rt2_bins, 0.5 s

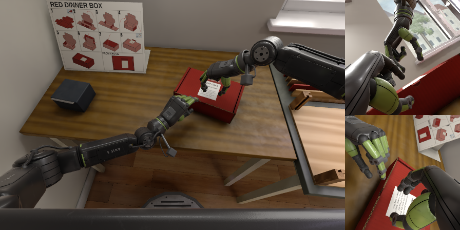R 512 -155 926, -1 0 -100, 46 89 -1, 43, tips 16 18 124, 23 76 125, 7 77 126, -10 40 66, -22 39 59. L 472 -83 882, 58 -66 -47, -32 35 -88, 22, tips 15 -22 124, 15 -73 125, 6 -44 74, -10 -40 66, -21 -39 59. Base. Head 0 57. Camera 94 -2 1407, 54 0 -84, 0 -100 0

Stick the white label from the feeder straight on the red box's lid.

0 97 68 158 128 128 128 142 128 128 128 128 128 128 128 128 128 128 128 128 128 128 128 140 210 142 130 131 138 198 128 128 128 128 128 128 128 128 128 128 128 128 128 128 128 128 128 128 128 128
